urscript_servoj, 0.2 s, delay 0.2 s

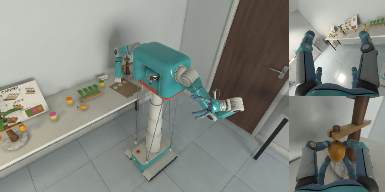R joints -7 68 -70 82 36 -103 -46, -86 -682 100, -70 -71 -10, -45 54 -71, 44, tips 0 -30 123, 28 0 123, 0 27 123, -29 0 123. L joints -19 35 80 124 -48 95 -110, 188 468 522, 72 -69 -13, -66 -73 21, 126, tips 0 73 123, 73 0 123, 0 -73 123, -73 0 123. Torso joints 625. Base. Camera 857 813 1163, -51 -58 -64, -77 64 2
servoj([-0.1276, 1.1863, -1.2198, 1.4259, 0.6333, -1.7899, -0.8026]) # right
rq_move(166) # right
set_thumb([0.000, -0.030, 0.123]) # right
set_index([0.028, 0.000, 0.123]) # right
set_middle([0.000, 0.027, 0.123]) # right
set_ring([-0.029, 0.000, 0.123]) # right
servoj([-0.3318, 0.6141, 1.3930, 2.1676, -0.8404, 1.6542, -1.9279]) # left
rq_move(0) # left
set_thumb([0.000, 0.073, 0.123]) # left
set_index([0.073, 0.000, 0.123]) # left
set_middle([0.000, -0.073, 0.123]) # left
set_ring([-0.073, 0.000, 0.123]) # left
set_torso([0.625])
set_base([0.000, 0.000, 0.0000])

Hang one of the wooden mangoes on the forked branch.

servoj([-0.1278, 1.1867, -1.2196, 1.4268, 0.6336, -1.7903, -0.8023]) # right
rq_move(160) # right
set_thumb([0.000, -0.032, 0.123]) # right
set_index([0.030, 0.000, 0.123]) # right
set_middle([0.000, 0.030, 0.123]) # right
set_ring([-0.031, 0.000, 0.123]) # right
set_base([0.000, 0.000, 0.0001])
